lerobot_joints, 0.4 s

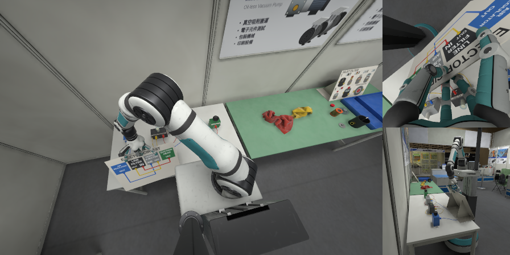R joints -51 42 100 15 49 39, 338 420 258, -27 -1 -96, 96 0 -27, 0, tips 0 -6 145, 89 -29 145, 5 7 145, -5 7 146, -89 -29 145. Torso joints 946. Base. Camera 7 174 1026, 50 -11 -86, -21 -98 0
{"j1.pos": -50.8, "j2.pos": 42.1, "j3.pos": 100.3, "j4.pos": 15.4, "j5.pos": 48.8, "j6.pos": 39.1, "grip.pos": 0, "thumb_x.pos": 0.0, "thumb_y.pos": -5.9, "thumb_z.pos": 145.0, "index_x.pos": 88.9, "index_y.pos": -28.7, "index_z.pos": 144.8, "middle_x.pos": 5.4, "middle_y.pos": 6.5, "middle_z.pos": 145.2, "ring_x.pos": -5.5, "ring_y.pos": 6.8, "ring_z.pos": 146.2, "little_x.pos": -89.0, "little_y.pos": -28.8, "little_z.pos": 144.7, "t1.pos": 945.9, "forward.pos": 0.0, "left.pos": 0.0, "turn_left.pos": 0.0}

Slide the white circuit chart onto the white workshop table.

{"j1.pos": -51.9, "j2.pos": 49.1, "j3.pos": 86.9, "j4.pos": 14.7, "j5.pos": 54.4, "j6.pos": 42.1, "grip.pos": 17, "thumb_x.pos": -1.0, "thumb_y.pos": 19.3, "thumb_z.pos": 124.9, "index_x.pos": 89.0, "index_y.pos": -28.7, "index_z.pos": 144.7, "middle_x.pos": -14.4, "middle_y.pos": -14.4, "middle_z.pos": 123.3, "ring_x.pos": 12.7, "ring_y.pos": -21.0, "ring_z.pos": 118.2, "little_x.pos": -89.1, "little_y.pos": -28.7, "little_z.pos": 144.6, "t1.pos": 945.7, "forward.pos": 0.1, "left.pos": 0.1, "turn_left.pos": 0.0}
